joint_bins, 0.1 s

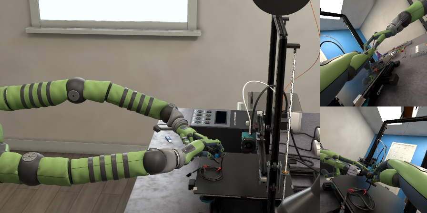R joints 11 87 83 25 -37 32 -58, 989 -48 903, 46 52 -72, 60 41 69, 9, tips 20 67 140, 22 93 144, 6 90 145. L joints -6 74 -26 37 91 53 -103, 941 71 845, 37 -49 -79, -48 63 -61, 0, tips 65 -121 84, 18 -26 78, 3 -173 119. Torso joints 336. Camera 1066 -1643 1732, -14 92 -36, 99 14 -1

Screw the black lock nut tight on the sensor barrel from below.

128 128 128 128 128 128 128 0 128 128 128 128 128 128 128 128 128 126 124 129 135 129 127 125 0 128 128 128 128 128 128 128 128 128 128
